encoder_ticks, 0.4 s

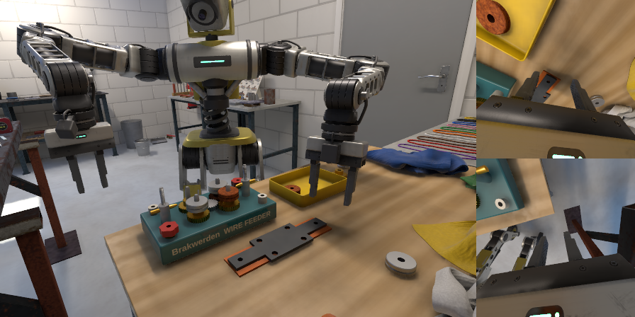R joints 106 45 -119 91 -78 73 11, 487 -250 111, 0 0 -100, 51 -86 0, 33. L joints 72 50 -80 91 79 -77 1, 504 246 60, 12 -11 -99, 63 78 -1, 62. Torso joints 395. Base. Camera 1008 39 327, -95 3 -32, 5 100 -5
3259,2557,690,3084,1161,2873,2172,33,2867,2621,1138,3084,2946,1173,2061,62,395,0,0,2048

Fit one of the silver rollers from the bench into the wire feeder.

3259,2556,691,3083,1161,2874,2172,33,2879,2531,1154,2811,2941,1276,2057,62,394,0,0,2048
